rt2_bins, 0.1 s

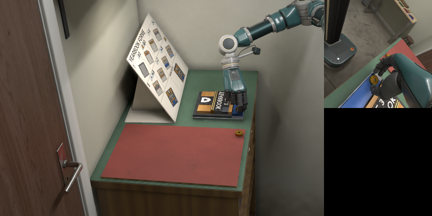R 381 -336 45, 2 -1 -100, -19 98 -1, 29, tips 14 25 124, 24 68 125, 6 69 125, -10 41 66, -21 39 60. Base. Camera 476 1349 1096, 9 -85 -52, -99 -6 -9

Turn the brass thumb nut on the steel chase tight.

0 128 128 127 128 128 156 178 128 128 128 128 128 128 128 128 128 128 128 128 128 128 128 128 128 128
